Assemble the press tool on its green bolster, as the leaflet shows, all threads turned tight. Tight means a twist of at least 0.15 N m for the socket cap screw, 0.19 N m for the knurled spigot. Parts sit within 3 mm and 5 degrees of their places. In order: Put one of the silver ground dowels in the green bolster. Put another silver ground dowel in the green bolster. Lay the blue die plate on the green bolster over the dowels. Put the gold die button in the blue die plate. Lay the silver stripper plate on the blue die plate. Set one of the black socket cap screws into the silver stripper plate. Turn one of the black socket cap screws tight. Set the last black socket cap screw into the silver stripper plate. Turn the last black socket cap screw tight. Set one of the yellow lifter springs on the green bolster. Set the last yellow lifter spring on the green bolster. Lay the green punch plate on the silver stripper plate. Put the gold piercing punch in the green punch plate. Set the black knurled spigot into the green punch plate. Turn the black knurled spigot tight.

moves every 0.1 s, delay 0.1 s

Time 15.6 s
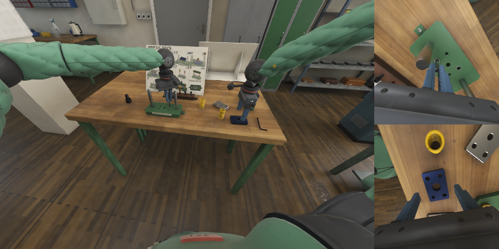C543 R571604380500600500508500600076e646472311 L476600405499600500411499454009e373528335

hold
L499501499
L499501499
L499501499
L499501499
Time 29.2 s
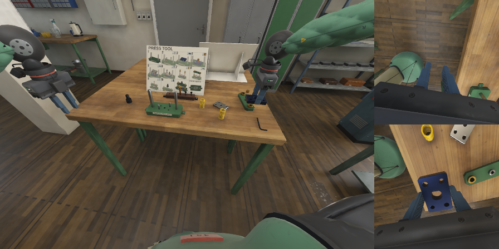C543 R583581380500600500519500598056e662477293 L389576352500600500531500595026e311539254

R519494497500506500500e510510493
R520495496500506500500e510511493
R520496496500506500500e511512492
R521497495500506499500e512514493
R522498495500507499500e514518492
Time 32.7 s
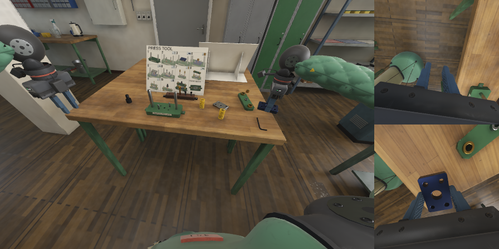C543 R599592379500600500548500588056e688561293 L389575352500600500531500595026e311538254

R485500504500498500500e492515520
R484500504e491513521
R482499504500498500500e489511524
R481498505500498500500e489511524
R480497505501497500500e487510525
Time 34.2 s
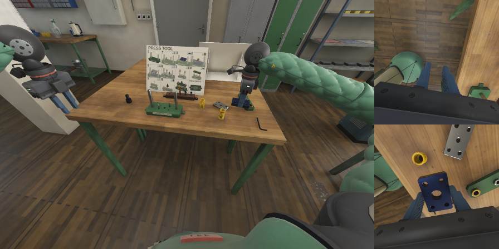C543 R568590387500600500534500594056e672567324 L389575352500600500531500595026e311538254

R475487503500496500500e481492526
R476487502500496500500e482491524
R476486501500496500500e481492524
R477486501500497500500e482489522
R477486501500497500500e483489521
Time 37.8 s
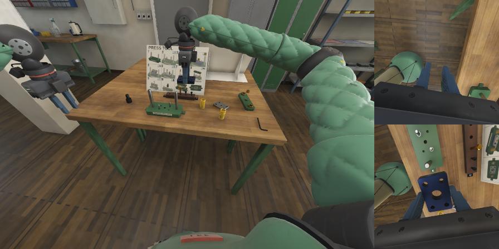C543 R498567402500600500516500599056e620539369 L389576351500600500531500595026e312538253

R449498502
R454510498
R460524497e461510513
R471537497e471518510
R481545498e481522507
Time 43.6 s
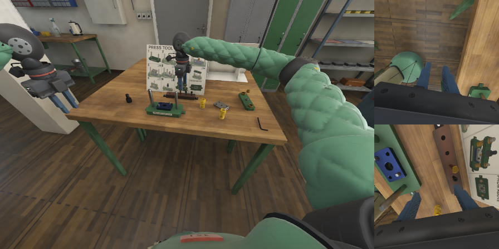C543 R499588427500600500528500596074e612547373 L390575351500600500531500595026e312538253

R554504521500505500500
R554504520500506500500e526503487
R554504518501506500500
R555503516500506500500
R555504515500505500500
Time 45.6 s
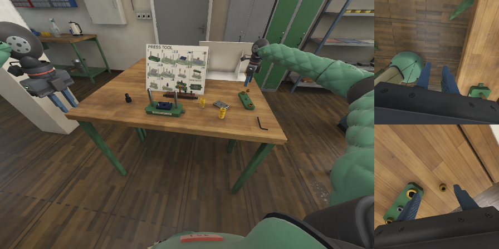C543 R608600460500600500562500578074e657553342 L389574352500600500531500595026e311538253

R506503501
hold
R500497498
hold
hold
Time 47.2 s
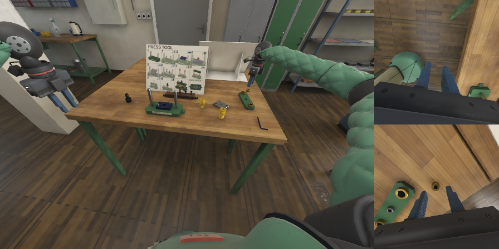C543 R613602461500600500563500578042e658554342 L389574352500600500531500595026e311538253

R499518496
R499520496
R499514498
R499507499
R499501499
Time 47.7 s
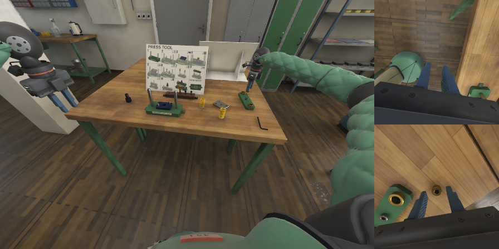C543 R612610460500600500563500578042e659557341 L389574352500600500531500595026e311538253

hold
hold
R499497499500500500460
R499498499500500500460
R499498499500500500466
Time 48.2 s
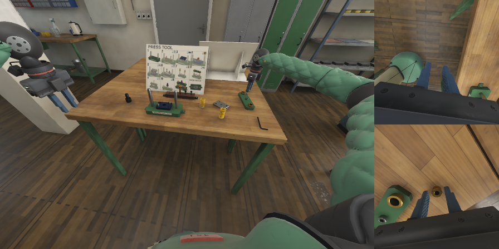C543 R612611460500600500563500578023e659557341 L389574352500600500531500595026e311538253

hold
R499494499
R497484498
R490474496
R476468490
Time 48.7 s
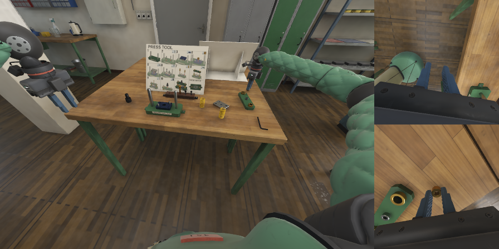C543 R611608459500600500563500578020e659556341 L389574352500600500531500595026e311538253

R461469486
R451477483
R446486482e485496515
R445492481e484497516
R443494480e483498516
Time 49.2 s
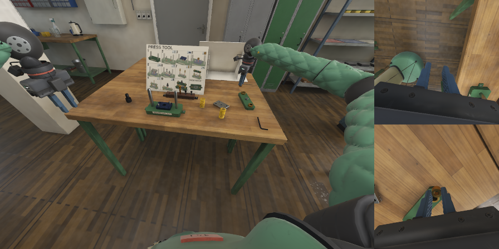C543 R590597452500600500563500578020e657553344 L389574352500600500531500595026e312538253

R444496480e480500519
R444496480
R443495480
R443497479
R444497480
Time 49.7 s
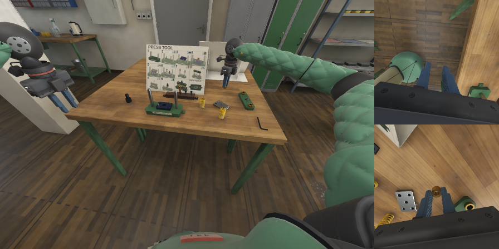C543 R561596443500600500563500578020e649552350 L389574352500600500531500595026e312538253

R444497481e471499522 Le501501505
R445496481e470497522
R444495480
R445497479
R446497479
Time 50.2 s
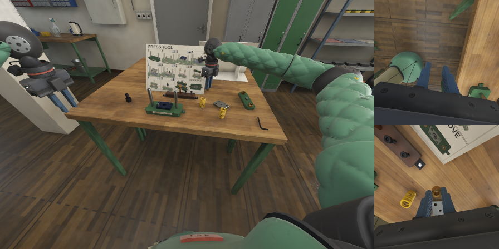C543 R532594433500600500563500578020e637551360 L389574352500600500531500595026e312537253

R446497480
R444497479
R446497479e459499521
R446496478e457496520
R447496478
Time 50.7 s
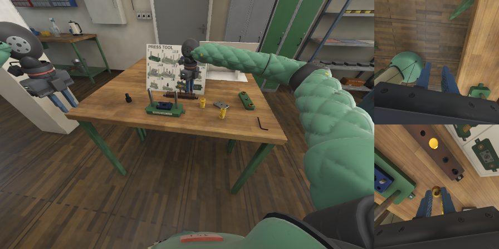C543 R504594422500600500563500578020e620551369 L389575352500600500531500595026e312538253

R447498477
R448495478
R451498474
R456502467
R468508467
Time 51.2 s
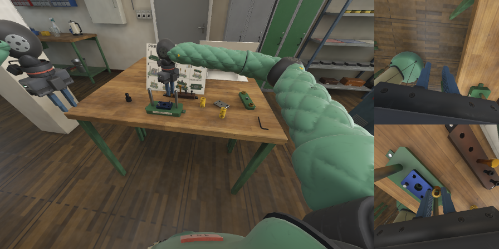C543 R477592410500600500563500578020e600549377 L390574352500600500531500595026e313537253

R484516478
R494519489
R500512496
hold
R501498499
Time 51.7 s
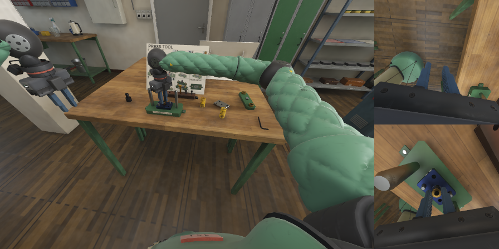C543 R470599402500600500563500578020e594552379 L390574352500600500531500595026e313537253

hold
hold
hold
R503499500
hold
hold
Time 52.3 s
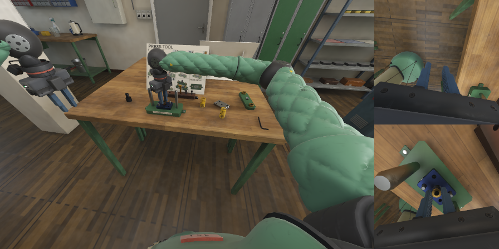C543 R470599402500600500563500578020e594552379 L390574352500600500531500595026e313537253

R502498499
hold
hold
R501499499
R501500499
R501501499
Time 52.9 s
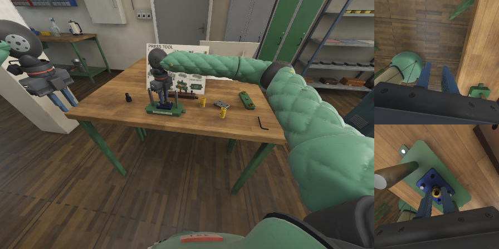C543 R470599403500600500563500578020e595552379 L390574352500600500531500595026e313537253

R501501499
R501501499
R501501499
R501501499
R501502499
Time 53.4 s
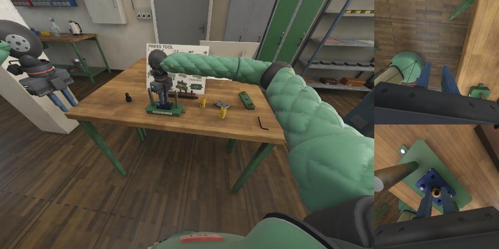C543 R470600402500600500563500578020e595553379 L390574352500600500531500595026e313537253

hold
hold
hold
R502501499 Le500495503
R502503499
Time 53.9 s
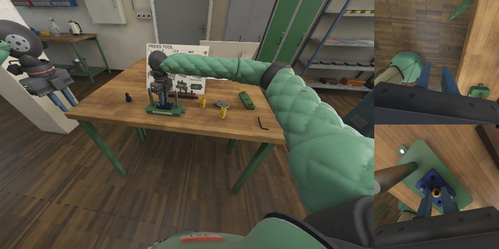C543 R470601402500600500563500578020e595553379 L390574352500600500531500595026e313537253

hold
R501502499
hold
hold
R501498499500500500540
R501498499500500500540
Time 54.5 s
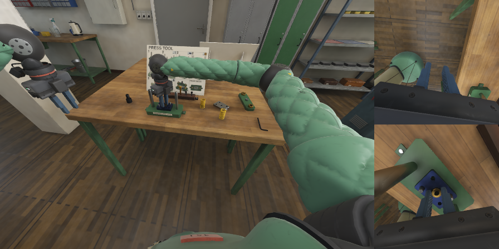C543 R470605402500600500563500578020e595555379 L390576352500600500531500595026e313537253

R501498499500500500540
R501498499500500500540
R501499499500500500535
hold
hold
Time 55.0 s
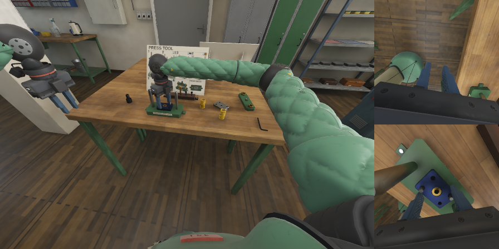C543 R470604402500600500563500578060e595555379 L390576352500600500531500595026e312537253

hold
R502496500
R505488503
R509479507500501500500
R519477518500502500500
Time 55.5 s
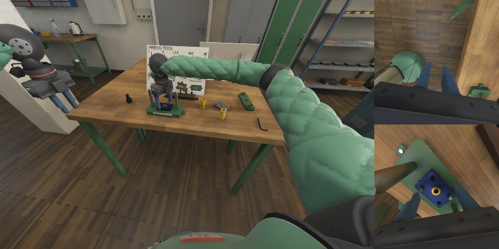C543 R471603403500600500563500578076e595554379 L390576352500600500531500595026e313537253

R530480529500502500500
R542487534500503500500
R547492529500503500500
R552495521500503500500
R553495512501503500500
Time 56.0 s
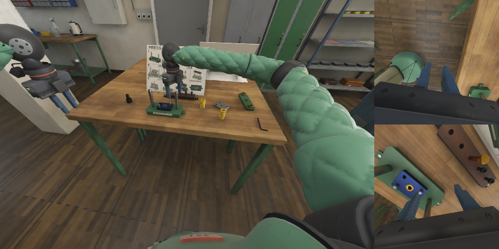C543 R487595416500600500566500575076e606551376 L390576352500600500531500595026e312537253

R556494505501503500500
R556494500500503500500e540499481
R558495497500503500500
R557495495500503500500
R556496493500503500500
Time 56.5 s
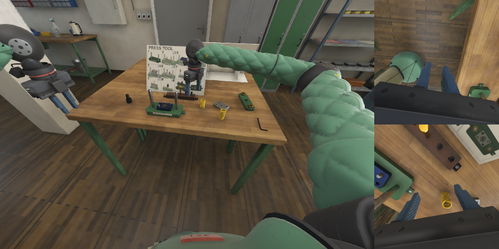C543 R514593419500600500570500571076e629551365 L389576352500600500531500595026e312537253

R555497492500504500500
R556500492499504500500
R554504492499503500500e533503473
R552513493500503499500e533506472
R544521493e526509476
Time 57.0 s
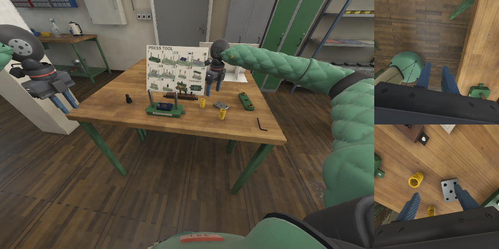C543 R542593416500600500574500567076e650552350 L389575352500600500531500595026e312537253

R527524496500501500500e515509486
R514524497
R503514499
hold
hold
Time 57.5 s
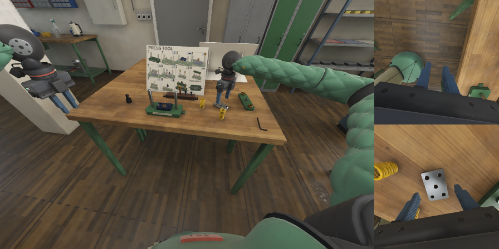C543 R555604414500600500576500566076e659556342 L389575352500600500531500595026e312537253

hold
hold
hold
R499498499
hold
hold
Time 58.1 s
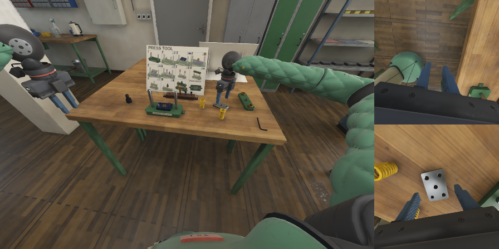C543 R555604414500600500575500566076e659556342 L389575352500600500531500595026e312537253

hold
R500506498500501500500
R500513497
R500517498
R500517499
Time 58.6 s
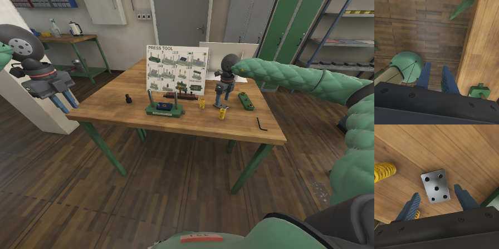C543 R554608414500600500576500565076e659557342 L389575352500600500531500595026e312537253

R500516499
R500512499
R500507499
R500502499
hold
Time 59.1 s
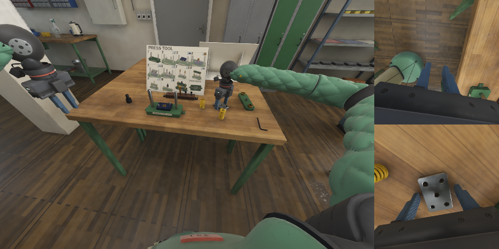C543 R554615414500600500576500565076e659559342 L389575352500600500531500595026e312537253

hold
R500498499500500500460
R500498499500500500460
R500499499500500500460
R500499499500500500460
R500499499500500500490
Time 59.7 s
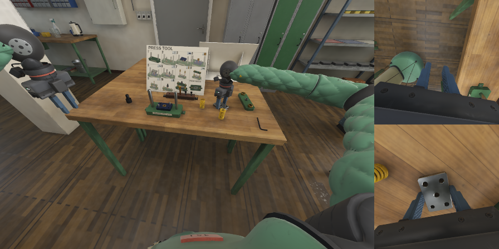C543 R554614414500600500576500565056e659559342 L389575352500600500531500595026e312538253

R501499499500500500490
R500493499500500500490
R500484499
R494470500500499500500
R486459500500497500500e487486514
R474456501500494500500
R462462502500491500500
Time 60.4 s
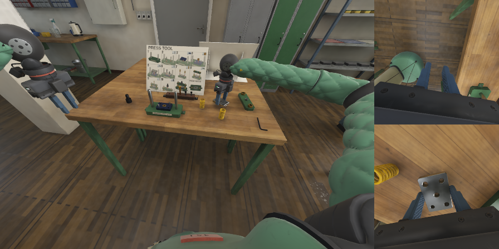C543 R552605414500600500575500566056e657556343 L389575352500600500531500595026e311537253

R452473503500489500500
R447482504500488500500
R445488504501488500500e455496534
R446493504501487500500e454497532
R447495503500487500500e453498530
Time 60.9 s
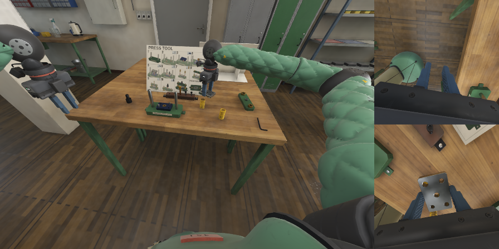C543 R528593416500600500561500579056e640552358 L389576352500600500531500595026e312537253

R445497502500487500500e451501529
R445497502500488501500e449500527
R445497501501487501500
R446497499501487500500
R445496497500487500500
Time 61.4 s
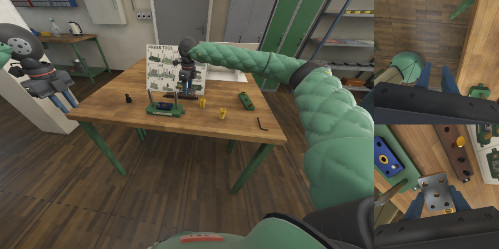C543 R500592418500600500542500591056e617549371 L389575351500600500531500595026e312537253

R448497493500488501500
R449497487500487501500
R459499477501489500500
R473504465500492500500
R487511464500496501500
